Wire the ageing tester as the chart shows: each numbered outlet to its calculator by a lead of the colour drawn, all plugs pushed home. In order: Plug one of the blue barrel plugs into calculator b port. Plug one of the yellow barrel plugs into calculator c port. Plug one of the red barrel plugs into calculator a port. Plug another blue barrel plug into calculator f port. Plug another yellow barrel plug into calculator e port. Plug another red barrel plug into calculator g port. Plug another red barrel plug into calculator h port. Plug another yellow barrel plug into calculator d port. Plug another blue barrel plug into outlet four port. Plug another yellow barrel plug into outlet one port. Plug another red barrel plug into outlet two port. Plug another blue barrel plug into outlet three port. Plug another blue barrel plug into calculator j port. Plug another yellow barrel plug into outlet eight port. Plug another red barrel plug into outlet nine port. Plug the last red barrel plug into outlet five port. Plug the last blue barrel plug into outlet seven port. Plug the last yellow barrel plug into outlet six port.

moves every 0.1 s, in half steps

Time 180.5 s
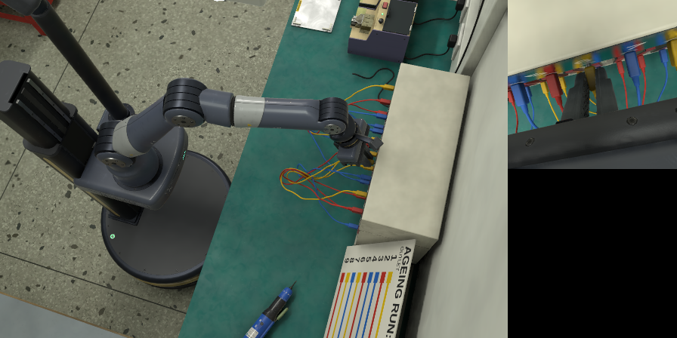C568 R536821373542589486468500405011e428759391

R516500493
hold
hold
R503500497
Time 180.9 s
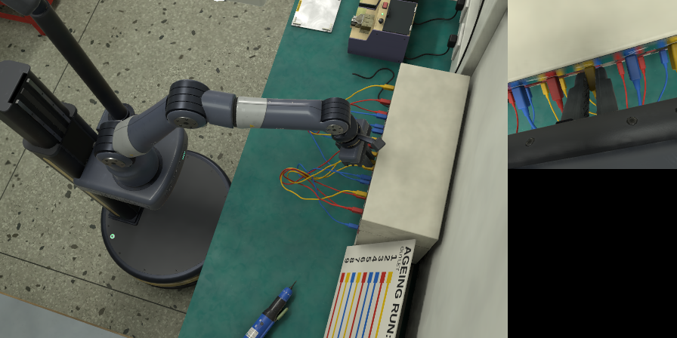C568 R537821373541590486468500405011e429760391

R497500500
R494500500
hold
hold
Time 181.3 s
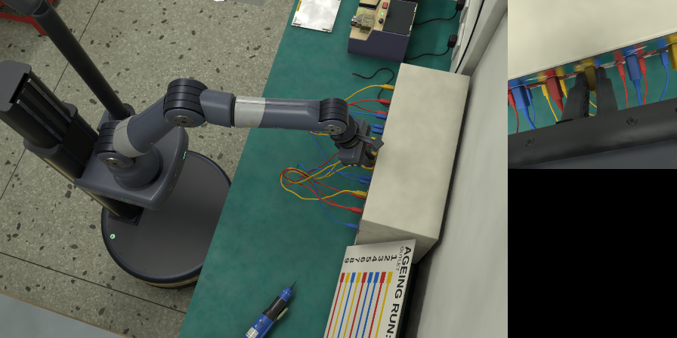C568 R537821373543589485468500405011e428759391

R496500499500500500515
R496500499500500500513
hold
hold
